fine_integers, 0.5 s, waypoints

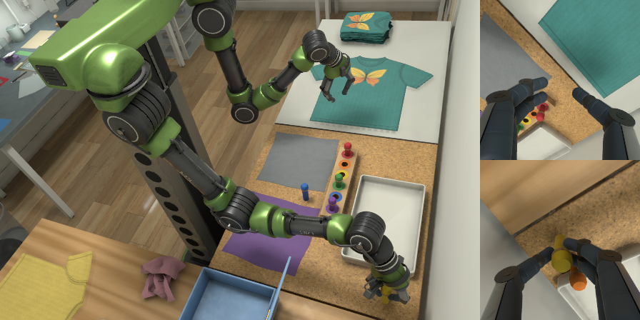R 673 -275 68, 0 0 -100, -91 42 0, 11, tips 0 -15 145, 12 13 146, -12 13 146. L 411 341 183, 0 0 -100, 74 67 0, 34, tips 0 26 145, 12 -25 147, -12 -25 147. Camera 664 -714 1096, -39 56 -73, 91 37 -20
67283,-27532,6773,-16940,26439,-26,1075,0,-1493,14471,1152,1294,14643,-1152,1291,14642,41129,34074,18251,-12800,-28655,-19,3388,0,2607,14512,1151,-2507,14673,-1152,-2476,14681

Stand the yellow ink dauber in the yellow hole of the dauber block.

65706,-24369,16418,-16936,26439,-15,0,0,-594,14171,1152,480,14352,-1152,465,14363,41111,34095,18254,-12802,-28658,-20,3466,0,2699,14508,1151,-2561,14663,-1152,-2488,14675
